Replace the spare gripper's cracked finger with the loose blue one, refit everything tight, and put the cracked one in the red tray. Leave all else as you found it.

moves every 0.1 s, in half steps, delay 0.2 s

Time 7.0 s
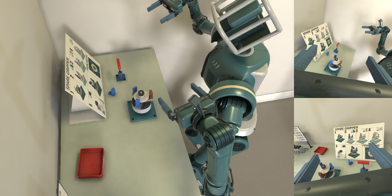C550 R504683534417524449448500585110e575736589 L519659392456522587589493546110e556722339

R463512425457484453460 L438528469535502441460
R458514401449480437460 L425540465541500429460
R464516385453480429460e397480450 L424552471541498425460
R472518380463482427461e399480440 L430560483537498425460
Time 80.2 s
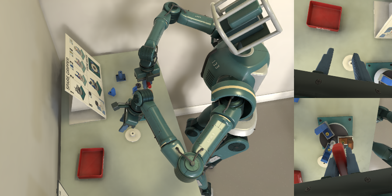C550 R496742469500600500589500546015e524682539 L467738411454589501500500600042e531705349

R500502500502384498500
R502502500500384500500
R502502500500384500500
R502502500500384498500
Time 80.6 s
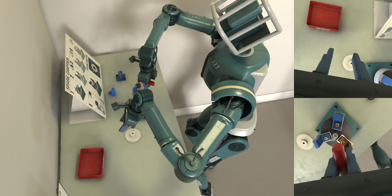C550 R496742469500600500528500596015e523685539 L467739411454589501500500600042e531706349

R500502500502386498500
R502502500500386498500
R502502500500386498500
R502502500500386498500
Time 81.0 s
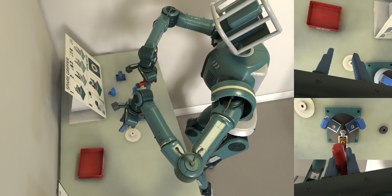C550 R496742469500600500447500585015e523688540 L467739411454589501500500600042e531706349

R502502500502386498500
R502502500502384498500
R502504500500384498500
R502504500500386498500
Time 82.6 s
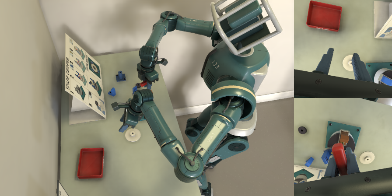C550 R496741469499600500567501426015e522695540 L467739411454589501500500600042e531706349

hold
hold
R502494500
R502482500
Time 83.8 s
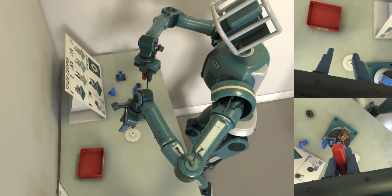C550 R496726470500600500585500448015e523687538 L467738411454589501500500600042e531705349

R441506587500594500500e515494548
R437512593500602500500
R437522593500604502500
R439532589500606502500
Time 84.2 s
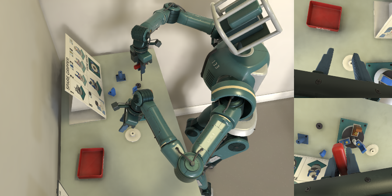C550 R487724482500600500551500414015e525685545 L467739411454589501500500600042e531706349

R439542587500606500500
R439548587500606500500
R441552587500606502500
R443554585502606502500
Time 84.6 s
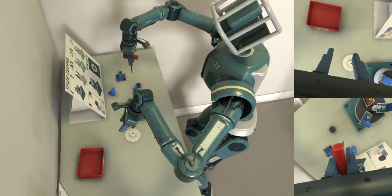C550 R474730501500600500476500403015e527688553 L467738411454589501500500600042e531706349

R443552581502602502500
R449552575500594502500
R463552553500568502500
R478554532500540502500
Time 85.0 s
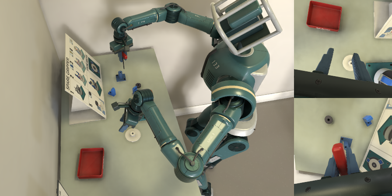C550 R462741519501600500415501447015e527693555 L467738411454589501500500600042e531706349

R490542512502518500500
R496528504
R500512498500500500500
hold
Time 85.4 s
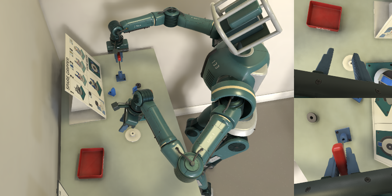C550 R456752527500600500402501480015e526698554 L467739411454589501500500600042e531706349

hold
hold
R498508500
R496516500
R498518498
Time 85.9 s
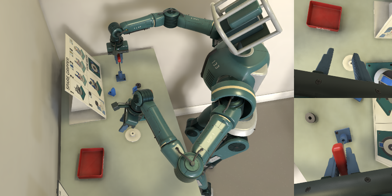C550 R456754527501600500402501480015e526699554 L467738411454589501500500600042e531706349

R500512498
R500508500
hold
hold
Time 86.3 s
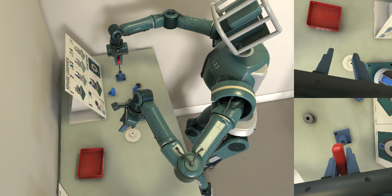C550 R456757527500600500402501480015e526700554 L467739411454589501500500600042e531706349

hold
R500506498
R500514498
R500526500
R500534500
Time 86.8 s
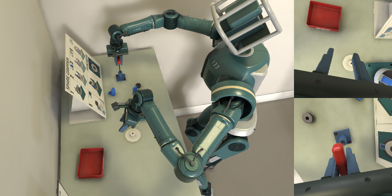C550 R456758527500600500402501480015e526701553 L467738411454589501500500600042e531706349

R500536500
R500532500
R500520500
R500510500
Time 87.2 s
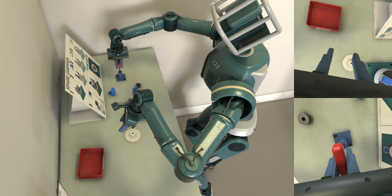C550 R456764527501600500402501480015e526704553 L467738411454589501500500600042e531706349

R500504500
hold
hold
R500500500500500500517
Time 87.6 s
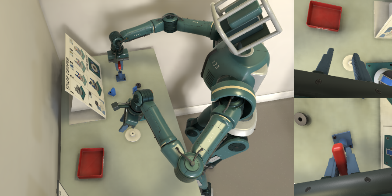C550 R456767527501600500402501480015e526706553 L467738411454589501500500600042e531706349

hold
hold
hold
hold
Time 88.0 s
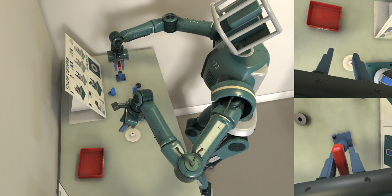C550 R456767527501600500402501480031e526706553 L467738411454589501500500600042e531706349

hold
hold
hold
hold
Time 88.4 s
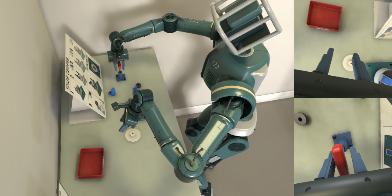C550 R456767527501600500402501480032e526706553 L467738411454589501500500600042e531706349

hold
R500490500
R500476500
R500456500
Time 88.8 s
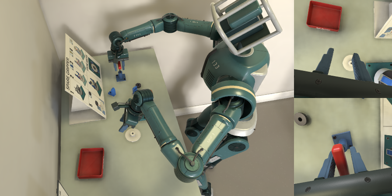C550 R456767527501600500402501480032e526706553 L467739411454589501500500600042e531706349

R500444500
R500438500
R502440496500502500492
R510444486500510500500
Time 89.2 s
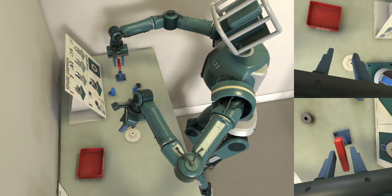C550 R456757527500600500402500480032e526702553 L467738411454589501500500600042e531706349

R520452470500524500500
R537466443500544500500
R553476419498562500500
R565482407498572500500
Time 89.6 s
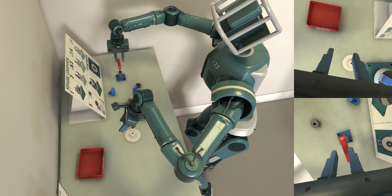C550 R459746522500600500400500492024e526696554 L467738411454589501500500600042e531706349

R567482401500576500500
R568486399500578500500e494482482
R566490399500576500500e492480474
R567494401498576500500
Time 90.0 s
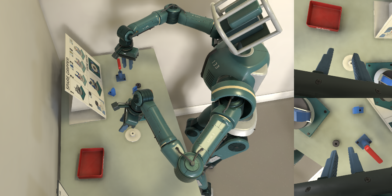C550 R472742503500600500409500542024e527693555 L467738411454589501500500600042e531706349

R567496401498576500500
R565500403498576500500
R561504409500572500500
R547508431500556500500
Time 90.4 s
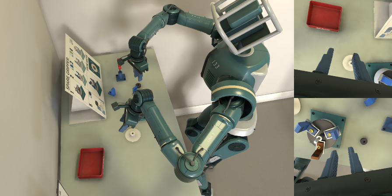C550 R487741482499600500445499583024e525690548 L467739411454589500500500600042e531705349

R531510458500538500500
R514508480498520500500
R504504494
hold
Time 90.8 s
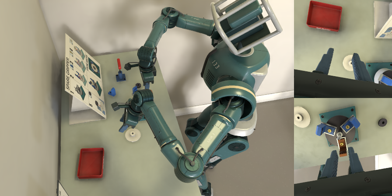C550 R496742470499600501478499598024e522689540 L467739411454589501500500600042e531705349

hold
R500506500
R500516500
R500528500
R500540500
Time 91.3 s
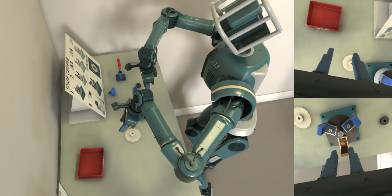C550 R496743469500600500479500598024e522690540 L467738411454589501500500600042e531705349

R500546500
R500548500
R500542500
R500534500
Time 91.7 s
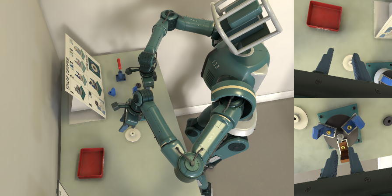C550 R496751469500600500479500598024e522693540 L467738411454589501500500600042e531705349

R500524500
R500514500
hold
hold
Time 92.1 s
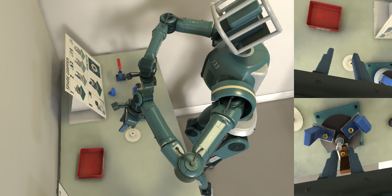C550 R496758469500600500479500598024e522697540 L467738411454589501500500600042e531705349

R500500500500500500476
hold
hold
hold
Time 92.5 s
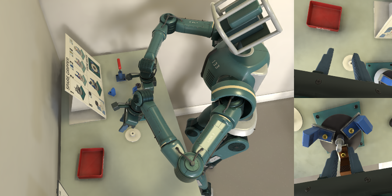C550 R496759469500600500479500598022e522698540 L467738411454589501500500600042e531705349

hold
hold
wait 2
R500496500
R500492500
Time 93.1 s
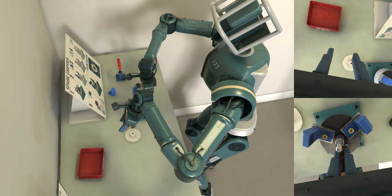C550 R496759469500600500479500598008e522698540 L467738411454589501500500600042e531705349

hold
hold
hold
R500494500
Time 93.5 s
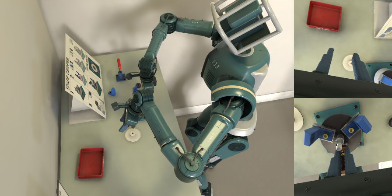C550 R496758469500600500479500598008e522697540 L467738411454589501500500600042e531705349

R500486500
R500470500
R500456500
R500446500
R500438500 L502500502500500500496
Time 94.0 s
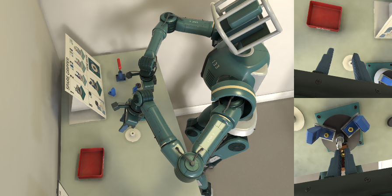C550 R496755469499600500479500598008e522695540 L467739411454589501500500600042e531705349

R500438502 L508500516500498500500
R496444508 L519500534498496500500
R486460532500504506500 L531502562498494500500
R473474560500508514500 L543502583500492500500
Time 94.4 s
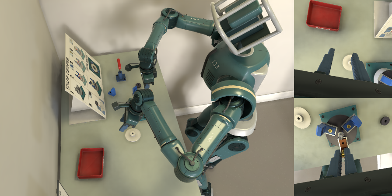C550 R496742469499600500479500598008e522689540 L468739412454589500500500600038e530706349

R459488591500512522500 L551502597500490502500
R452500611500514528500 L554502601500490502500
R448504619500514530500 L554502601500490500500e431492595
R448504621500514530500 L554502601500490500500e437464597
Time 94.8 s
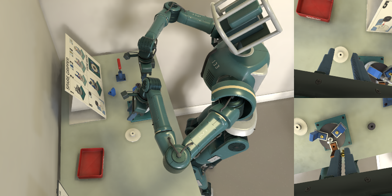C550 R490736481490600500484498599008e526686549 L476739428454589497494500600038e519707359

R448504621498514528500 L556502603500488500500e442442607
R450504619498514528500 L556502601500488500500e454430617
R450504619498514530500 L551506595498490500500e466430613
R452500611496514528500 L547508585500492500500e482434606
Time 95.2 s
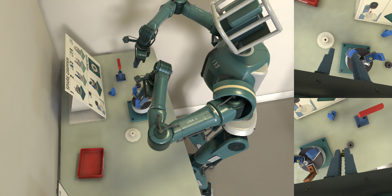C550 R479737506469595502495497600008e536687569 L487739450453588494487500599038e506701380

R463500587496510522500 L535510561500494500500e493446578
R475502558498506516500 L521512536500496500500e499472548
R486500528 L508506516
hold
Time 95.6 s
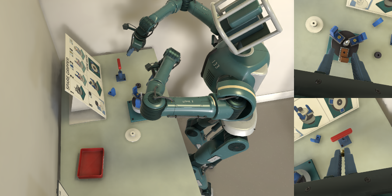C550 R469738528452588503505499600008e547691582 L497741468453588490480501598038e501688402

hold
hold
L500510500
L498520500
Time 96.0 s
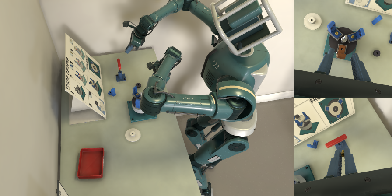C550 R468738532449586503506500600008e549692583 L498742470453588490479500598038e501687405

L498532500
L498542500
L500548500500498500500
L500546502
